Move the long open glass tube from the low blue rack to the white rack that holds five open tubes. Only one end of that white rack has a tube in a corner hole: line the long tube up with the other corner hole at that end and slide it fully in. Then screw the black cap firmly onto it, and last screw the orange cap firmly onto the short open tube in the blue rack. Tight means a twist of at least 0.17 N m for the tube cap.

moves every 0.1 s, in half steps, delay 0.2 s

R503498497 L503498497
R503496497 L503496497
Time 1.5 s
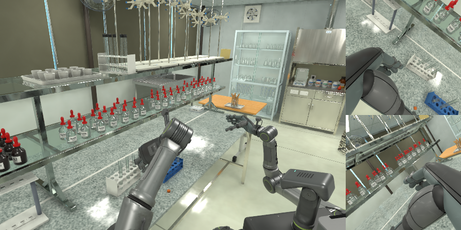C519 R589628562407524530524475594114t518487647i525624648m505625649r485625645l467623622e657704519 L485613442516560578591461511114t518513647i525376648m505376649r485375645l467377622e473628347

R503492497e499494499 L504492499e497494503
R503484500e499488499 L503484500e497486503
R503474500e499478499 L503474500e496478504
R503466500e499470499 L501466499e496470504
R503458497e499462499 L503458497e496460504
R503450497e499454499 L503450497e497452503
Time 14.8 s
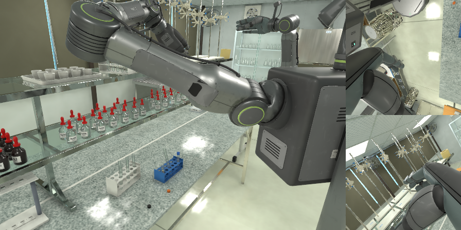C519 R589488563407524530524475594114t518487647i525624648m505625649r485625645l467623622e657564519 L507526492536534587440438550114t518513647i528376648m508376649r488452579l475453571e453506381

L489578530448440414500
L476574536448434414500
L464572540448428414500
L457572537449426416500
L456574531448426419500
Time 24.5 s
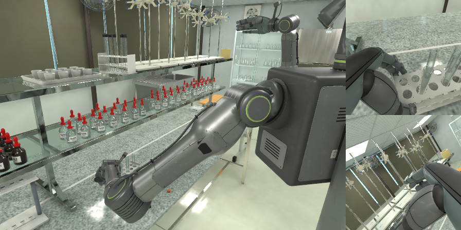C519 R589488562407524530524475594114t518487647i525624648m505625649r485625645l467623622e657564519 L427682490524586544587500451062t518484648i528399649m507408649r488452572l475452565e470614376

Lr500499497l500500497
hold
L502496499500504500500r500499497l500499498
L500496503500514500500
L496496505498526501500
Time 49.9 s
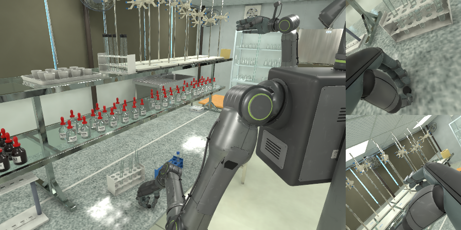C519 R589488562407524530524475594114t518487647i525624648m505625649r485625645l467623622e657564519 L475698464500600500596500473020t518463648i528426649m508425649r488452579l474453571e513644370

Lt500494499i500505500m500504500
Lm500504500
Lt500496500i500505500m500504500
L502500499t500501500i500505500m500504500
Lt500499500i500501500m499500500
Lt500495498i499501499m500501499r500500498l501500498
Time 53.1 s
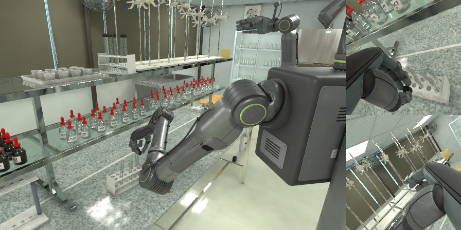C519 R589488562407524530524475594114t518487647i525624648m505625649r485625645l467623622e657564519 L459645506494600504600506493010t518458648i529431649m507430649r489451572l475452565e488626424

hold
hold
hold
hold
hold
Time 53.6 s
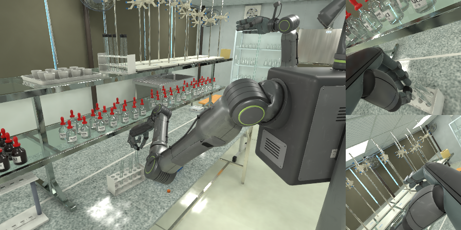C519 R589488563407524530524475594114t518487647i525624648m505625649r485625645l467623622e657564519 L456645515492600505600508499010t518458648i529431649m507430649r489451572l475452565e491625431

L496502512503500500500
L490508524503498500500
L488512528
L490514524
L493516515
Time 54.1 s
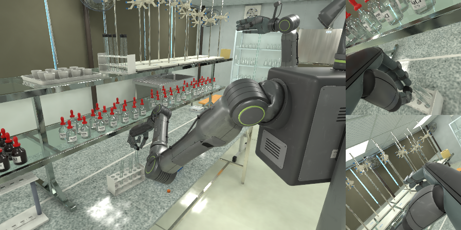C519 R589488562407524530524475594114t518487647i525624648m505625649r485625645l467623622e657564519 L455646518492599506600509499010t518458648i529431649m507430649r489451572l475452565e491625433

L497514507
L500510500
L502504499
hold
hold
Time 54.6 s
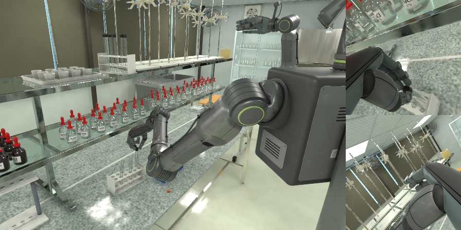C519 R589488562407524530524475594114t518487647i525624648m505625649r485625645l467623622e657564519 L454649520491599506600509500010t518458648i529431649m507430649r489451572l475452565e492625434

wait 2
L503500500
L501500502
L500500500
L499500498
L498500494
L501500492
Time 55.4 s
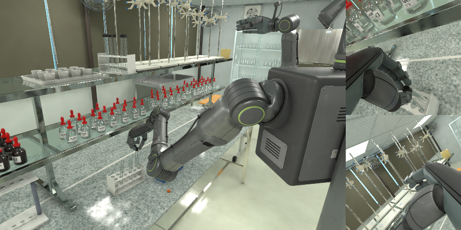C519 R589488562407524530524475594114t518487647i525624648m505625649r485625645l467623622e657564519 L453649520491599507600509500010t518458648i529431649m507430648r489451572l475452565e492625434

L504500492
L507502493
L508502497
L507500500
L507500503
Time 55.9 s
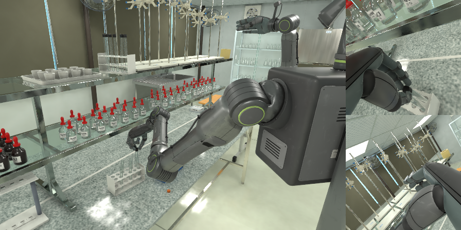C519 R589488562407524529524475594114t518487647i525624648m505625649r485625645l467623622e657564519 L454649520491599507600509500010t518458648i529431649m507430648r489451572l475452565e492625433

L505500504
hold
hold
L502500499
hold
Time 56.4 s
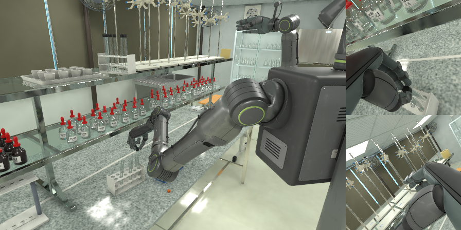C519 R589488562407524530524475594114t518487647i525624648m505625649r485625645l467623622e657564519 L454649520491599507600509500010t518458648i529431649m507430648r489451572l475452565e493625434

hold
L502506499t502493498i499504499m500503499r499499498l500500498
L502510499t502492498l500499497
Lr500499497
Li499504499r500499497l500499498
Ll500499498
L500508497r500499498
hold
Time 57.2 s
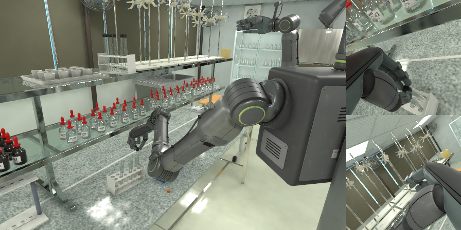C519 R589487562407524530524475594114t518487647i525624648m505625649r485625645l467623622e657564519 L454650521491599507600509499009t518458648i529432649m507431648r488450567l474450561e493625434

hold
L490502500494500495500t502490497i499505498m500503499
L480496502490500490500t502485495i498508497m500506498
L478500503490500490500t502484495
L486506500493506493500
L494508499496532498500
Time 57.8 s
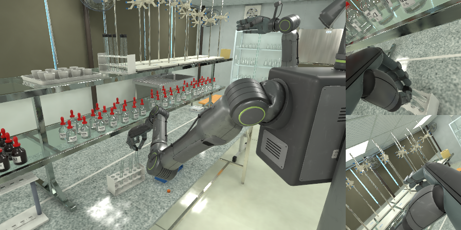C519 R589488562407524530524475594114t518487647i525624648m505625649r485625645l467623622e657564519 L452649521495600503600505499008t518457647i528432649m507431648r488449567l474450561e491623436

L499508496496562501500
L501508494497586502500
L501508494497596502500
L501508494497602502500
L502508496496602501500
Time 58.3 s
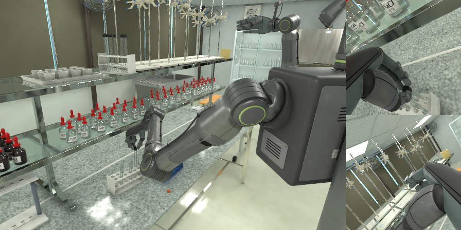C519 R589487562407524529524475594114t518487647i525624648m505625649r485625645l467623622e657564519 L451649521495600502592505462008t518457647i528432649m507431648r488449567l474450561e485622427

L502508496496604501500
L502508496497602500500
L501508494497600500500
L501506494498596501500
L498500494500572500500
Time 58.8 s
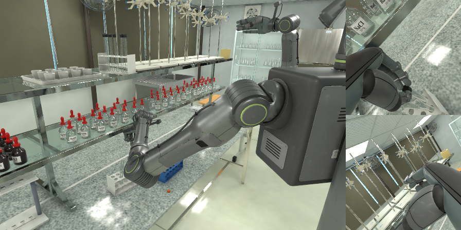C519 R589487562407524530524475594114t518487647i525624648m505625649r485625645l467623622e657564519 L452650522495600501546503411008t518457647i528432649m507431648r488449567l474450561e473615414

L498494494
L499492496502496499500
L502494496503456498500
L505496497503426498500
L505496497503404498500
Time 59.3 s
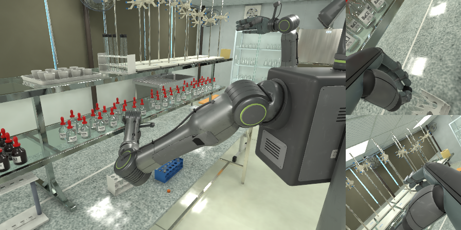C519 R589488563407524529524475594114t518487647i525624648m505625649r485625645l467623622e657564519 L451649521496600502526503403008t518457647i528432649m508431649r488449567l474450561e469611411

L503496498504390499500
L503496500504378499500
L503496500504374499500
L503496500504370499500
L503496498504370499500
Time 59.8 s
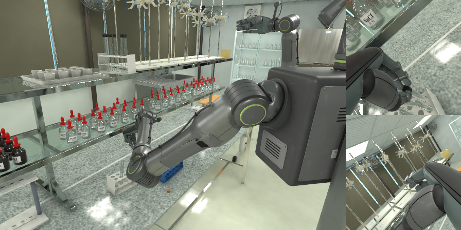C519 R589487562407524530524475594114t518487647i525624648m505625649r485625645l467623622e657564519 L451649521498600502583503444008t518457647i528432649m508431649r488449567l474450561e480620421

L503496498503370500500
L505498497503376500500
L506504498501408502500
L506510498500452503500
L503510498497516502500
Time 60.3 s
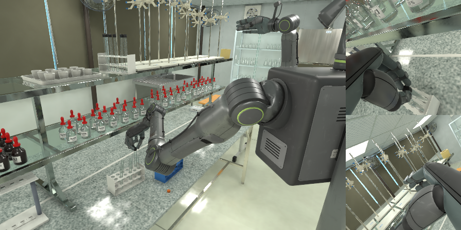C519 R589488563407524530524475594114t518487647i525624648m505625649r485625645l467623622e657564519 L451649521497600504596502527008t518457647i528432649m508431649r488449567l474450561e492619443

L502510496494568502500
L501510494494604502500
L501508494495620503500
L501508494495628503500
L502508496495630503500
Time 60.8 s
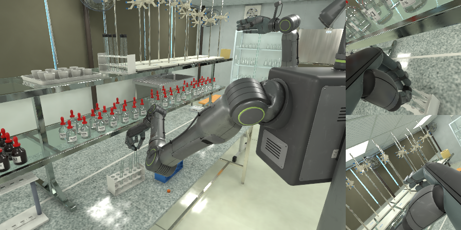C519 R589487562407524529524475594114t518487647i525624648m505625649r485625645l467623622e657564519 L451650521496600502598504478008t518457647i528432649m507431648r488449567l474450561e489622434

L502508496495628503500
L504508495497624502500
L503506493498616501500
L501506494497608500500
L499504496497592500500
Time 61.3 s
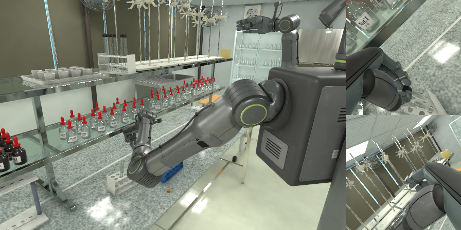C519 R589487562407524529524475594114t518487647i525624648m505625649r485625645l467623622e657564519 L452650522495600501555504417008t518457647i528432649m507431648r488449567l474450561e474617415

L499498496500562500500
L499494496502526499500
L501494494503482498500
L502494496503446498500
L503496498503418498500
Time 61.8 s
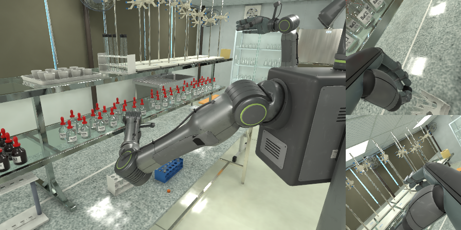C519 R589488563407524529524475594114t518487647i525624648m505625649r485625645l467623622e657564519 L451649521496600502524503403008t518457647i528432649m508431649r488449567l474450561e468611411

L503496498504400499500
L504496499504386499500
L502496499504378499500
L502496499504372499500
L502496499504370499500
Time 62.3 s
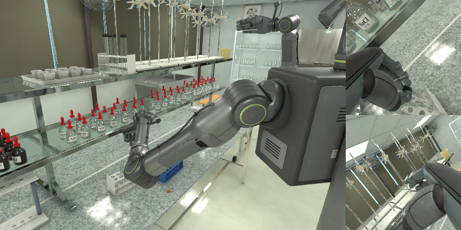C519 R589487562407524530524475594114t518487647i525624648m505625649r485625645l467623622e657564519 L451649521497600502581504441008t518457647i528432649m508431649r488449567l474450561e478619419

L504496499504370499500
L506496498503370500500
L506498498501386502500
L505506497500420503500
L503510498498472501500
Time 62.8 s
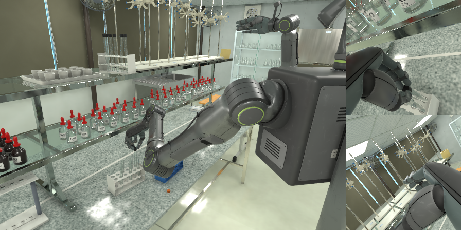C519 R589488562407524530524475594114t518487647i525624648m505625649r485625645l467623622e657564519 L451649521497600504599502515008t518457647i528432649m508431649r488449567l474450561e491620440

L502510496497532502500
L501510494494580502500
L501510494495610503500
L501508494495624503500t501486496m499506498
L502508496495628503500
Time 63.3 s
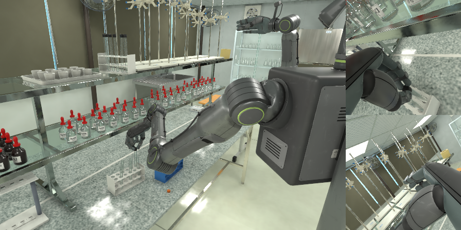C519 R589487562407524529524475594114t518487647i525624648m505625649r485625645l467623622e657564519 L451650521496600502599504490008t518457647i528432649m507431648r488449567l474450561e490622437

L504508495495628503500
L504508495496628501500
L504508495496624501500
L501506494497614500500
L501506494498606501500
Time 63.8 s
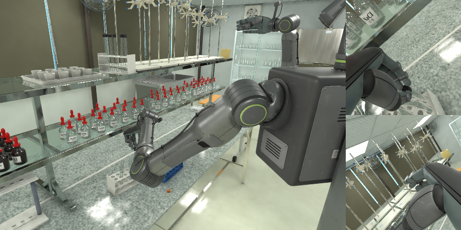C519 R589487562407524529524475594114t518487647i525624648m505625649r485625645l467623622e657564519 L452650521495600501557503418008t518457648i528432649m507431648r488449567l474450561e476618417

L499502496500584500500
L499496496
L499492496502512499500t500485495
L502494496503468498500
L505494497503438498500
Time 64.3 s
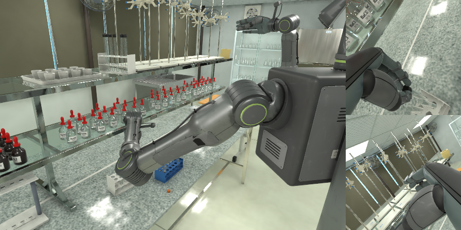C519 R589488562407524529524475594114t518487647i525624648m505625649r485625645l467623622e657564519 L451650521496600502519503402008t518457648i528432649m507431649r488449567l474450561e468611411

L505496497503412498500
L503496498504396499500
L503496500504384499500
L503496500504376499500
L502496499504372499500
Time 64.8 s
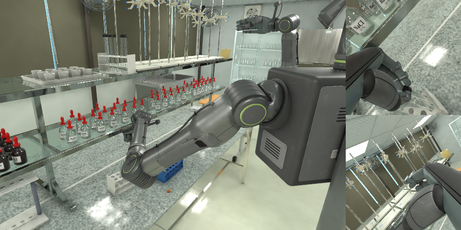C519 R589487562407524530524475594114t518487647i525624648m505625649r485625645l467623622e657564519 L451650521497600502573504432008t517457648i528432649m507431649r488449567l474450561e476618416

L503496498504370499500
L503496498503394500500
L506496498501432502500
hold
hold
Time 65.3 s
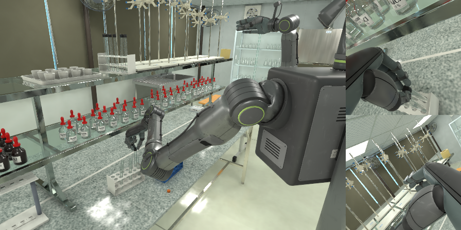C519 R589488563407524530524475594114t518487647i525624648m505625649r485625645l467623622e657564519 L451650521497600503600503496008t517457648i528432649m507431649r488449567l474450561e489622434

L502496496
hold
L502496499498500501500
L503496500500476500500
L503496500503438500500
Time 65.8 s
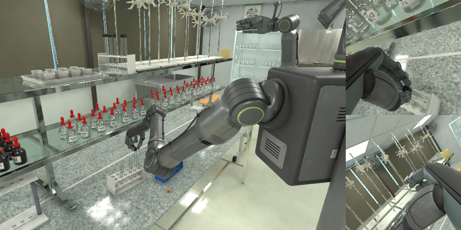C519 R589487562407524530524475594114t518487647i525624648m505625649r485625645l467623622e657564519 L451649521496600502600504499008t517457648i528432649m507431649r488449567l474450561e490622436

L504502502503426500500t503485495m500507497
L503508500501444502500
L503510498500488503500
L502510496498530501500
L501508494497562502500
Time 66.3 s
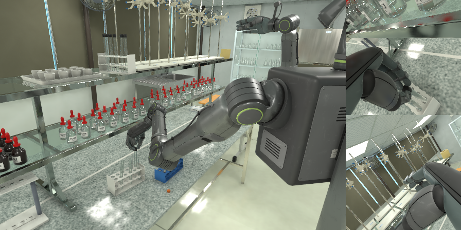C519 R589488563407524530524475594114t518487647i525624648m505625649r485625645l467623622e657564519 L451650522495600503595504530008t517457648i528432649m507431649r488449567l474450561e494619445

L501508494496578501500
L502504496496568501500
L502496496498544501500
L503492498500506500500
L503494498502468499500
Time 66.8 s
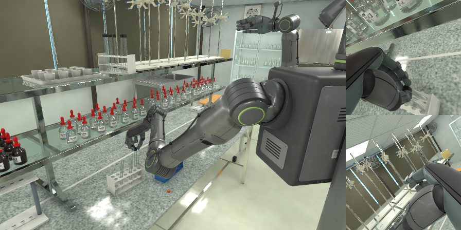C519 R589487562407524530524475594114t518487647i525624648m505625649r485625645l467623622e657564519 L451650521495600502599505490008t519457648i528431649m507431648r488449567l474450561e490622435

L503494498503440498500t500486495
L503496498504424499500
L498496494504434495500
L486496490505456489500
L478498486506478484500
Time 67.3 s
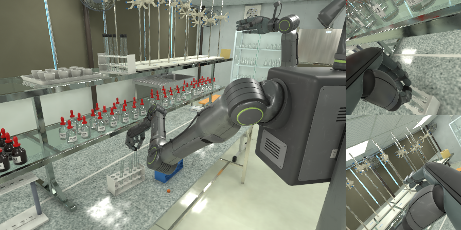C519 R589488563407524530524475594114t518487647i525624648m505625649r485625645l467623622e657564519 L451650521496600503597503524008t518457647i528431649m507431649r488449567l474450561e493620443

L471498483508492480500m500506498
L475498486507498483500t500493498i499504499m500503499
L485498489506500488500t500501500i500499500m500500499
Lm500500499
L500496497i500499500m500499500
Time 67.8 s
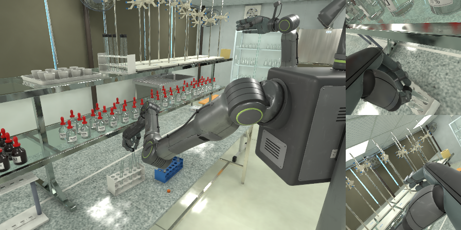C519 R589487562407524530524475594114t518487647i525624648m505625649r485625645l467623622e657564519 L447650519507600507594491533010t518458648i528431649m507431649r488449567l474450561e486615442

Lt500500499i500499500m500499500
Lt500501500i500498500m500498500
Lt500505500i500494500m500494500r500501501l500501501
Lt500507500i500492500m500492500r500500504l501502503
Lt500505500i500495500m501495500r500501504l501503505
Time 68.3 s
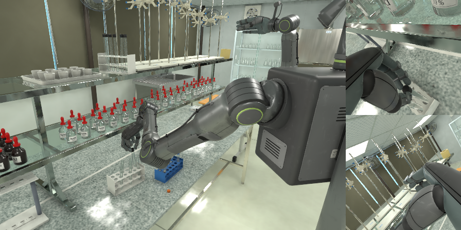C519 R589488563407524530524475594114t518487647i525624648m505625649r485625645l467623622e657564519 L447650519508599508594490533016t518461648i528428649m507427648r488450567l474450561e485614441

Lr500502508l501502506
hold
Lr500501506
Ll500500502
hold
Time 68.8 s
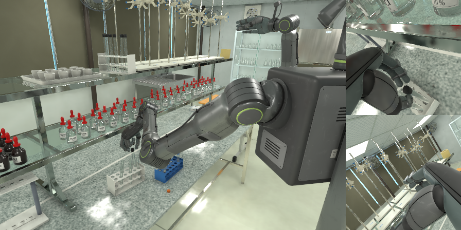C519 R589488562407524530524475594114t518487647i525624648m505625649r485625645l467623622e657564519 L447650519508599508594490533026t517466648i528423649m508422649r488452577l474453568e485614441

Ll500500502
Ll501500502
Lt500501500m500499500
L505496497505492504500
L507498495511482509500t501496500i500502500m500501500l500500499
L507498493519470516500t500499500i500501500m500501500l500500501
L507498493523464518500m500500501l500500501
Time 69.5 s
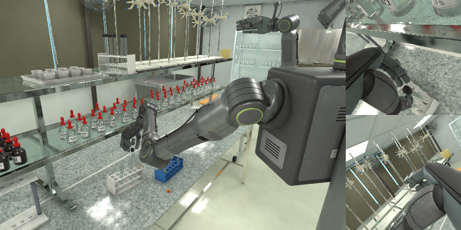C519 R589488562407524530524475594114t518487647i525624648m505625649r485625645l467623622e657564519 L447650519507599509593491535027t517467648i528423649m508422649r488452578l475454571e486615441

L507498493524462520500t501494498i499503499m500503499r500500499l500500499
L510500493526462521500t500499500i500501500m500501500r499500500l500500499
L510502493525462522500t500499500m500501500
L509500496525462522500t500495499i500503499m500503499r500500498l501500498
L509500496525462522500t500502501i500499500m500501500r500500501l501500501
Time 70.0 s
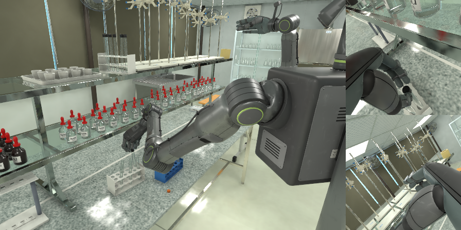C519 R589488562407524530524475594114t518487647i525624648m505625649r485625645l467623622e657564519 L447650519491597524584494555020t518462647i528425649m508424648r488452578l474454570e490620439

L509502496526460521500t500499500i500501500m500501500r501500500l501500500
L511502495526460521500t500504501i500498501m500499501r500500501l500500501
L511502495525460519500
L509500496524462520500
L509500496524462520500
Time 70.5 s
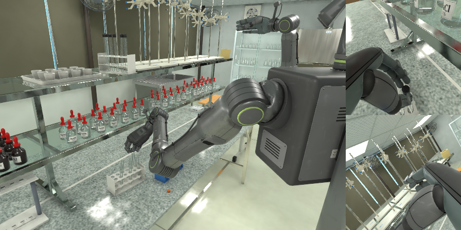C519 R589488562407524530524475594114t518487647i525624648m505625649r485625645l467623622e657564519 L448650519470588536567493574020t518463647i528425649m508425649r488452578l475454570e496625439

L508500497520470518500
L506500498512480511500
hold
hold
hold
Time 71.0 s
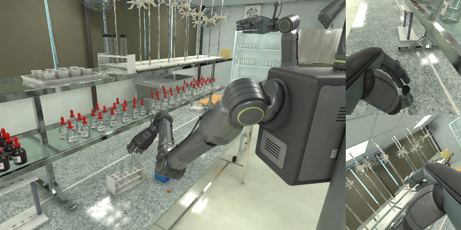C519 R589488563407524530524475594114t518487647i525624648m505625649r485625645l467623622e657564519 L448650519452579539551489585022t518464648i528425649m508425649r488452578l475454571e501627441

hold
hold
Lt500497500i500504500m500504500
Lt500496500i500505500m500505500
Lt500496500i500505500m500505500
Lt500496500i500505500m500505500
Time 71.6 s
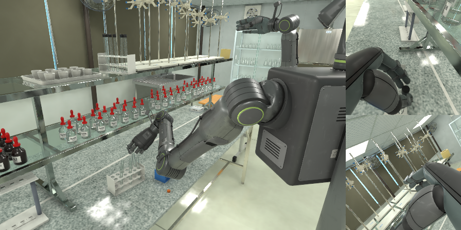C519 R589488562407524530524475594114t518487647i525624648m505625649r485625645l467623622e657564519 L448650519452579539551489586015t518461648i528429649m508428649r488452578l475454571e501627441

Lt500501500i500505500m500500499
Li500506500m500499500
Lt500491498i499504499m500505499
Lt502477493i498508496m499511496r500499497l500499497
Lt502477492r500500496l501500497
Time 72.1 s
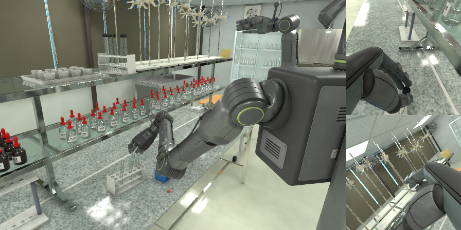C519 R589488562407524530524475594114t518487647i525624648m505625649r485625645l467623622e657564519 L448650519452579539551489586012t518462648i528434650m508430649r488452578l475454571e501627441

Lt503476491i498511495m499512494l501499497
Lt503475491m499513494r500500497l501499497
Lt504472489i497512495m499515493r500500497l501499497
Lt504469486m499517491r500499497l500499497
Lt505467484i498509496m500519490r500499497l500500497
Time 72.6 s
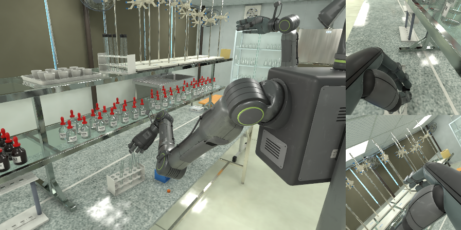C519 R589488562407524530524475594114t518487647i525624648m505625649r485625645l467623622e657564519 L448650519452579539551489586005t518457647i527438647m506431649r488452572l475452565e501627441

Lr500499497l500500497
Lt504468485r500499497l500499497
hold
Lr499499498
hold
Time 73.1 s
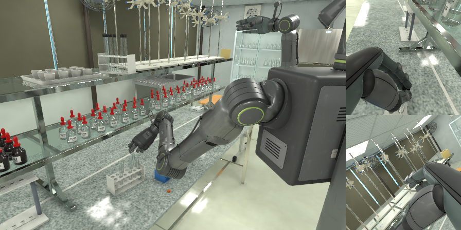C519 R589488562407524530524475594114t518487647i525624648m505625649r485625645l467623622e657564519 L448650519452579538551489586004t518456647i528438647m509430649r488450567l474451561e501627441

L501498494503500500500
L499500491504500502500i498508496m497520489r500498499
L496504488
L496508488
L498516490503500500500
L497522492i498506498
L497524492
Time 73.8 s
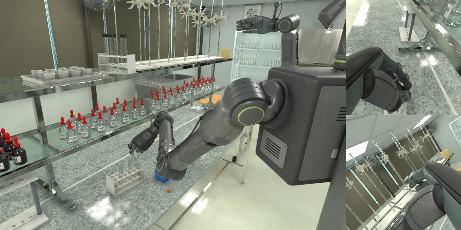C519 R589487562407524530524475594114t518487647i525624648m505625649r485625645l467623622e657564519 L447650518451578540551489585003t517456647i528440646m503431648r488449567l474451561e501628439

hold
Li497510496m503517492
hold
hold
hold
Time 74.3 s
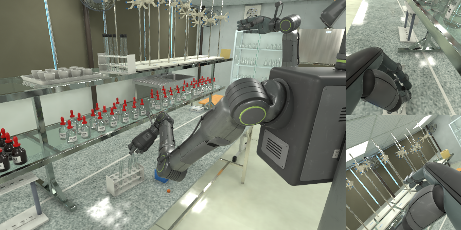C519 R590487562407523530524475594114t518487647i525624648m505625649r485625645l467623622e657564519 L447651518450576541551488585003t518456647i527440647m504431649r488449567l474451561e501628439

L497522492499502496500
L495522489500516497500
L493520486502532499500
L490522485503544500500
L489522484503550500500
L489522484504552502500
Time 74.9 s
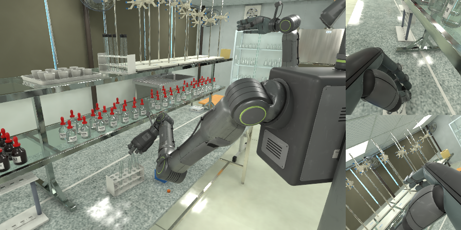C519 R590488562407523529524475594114t518487647i525624648m505625649r485625645l467623622e657564519 L447651518454576546559488580003t518457647i527440647m504432648r488449567l474451561e499630432

L489522484504552502500
L490520485503538500500
L492520489
hold
hold
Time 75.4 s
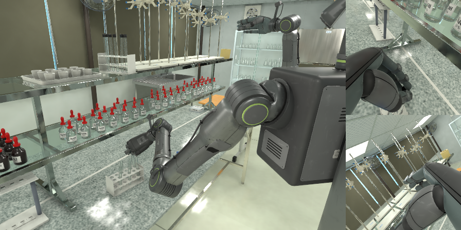C519 R590487562407523529524475594114t518487647i525624648m505625649r485625645l467623622e657564519 L446651517468573560581488558003t520458647i527440647m504434648r488449567l474451561e494632418

L495520493498502497500
hold
hold
L493522490499516498500
L489522488502532499500
